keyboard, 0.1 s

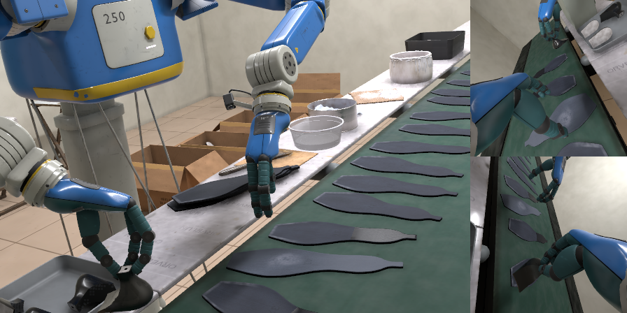R -193 359 684, 20 93 -30, 97 -15 18, 5, tips 16 36 124, 21 49 122, 4 62 125. L 5 371 893, 1 100 -1, 21 1 98, 82, tips 15 1 124, 21 -94 127, 4 -97 125. Base. Camera 479, -4 31 95, 99 13 0

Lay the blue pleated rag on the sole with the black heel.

R> x5 L> d7 r2 w22 q3 x16 thumb 0 -4 0 index 0 4 1 middle 0 4 0
